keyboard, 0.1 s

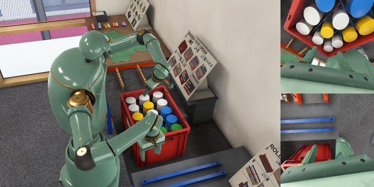R 53 963 722, 0 100 -1, -89 0 -45, 68. L 55 932 1141, -32 91 25, -61 0 -79, 66. Base. Camera 1264, 0 64 77, 100 -1 0

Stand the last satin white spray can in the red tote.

esc
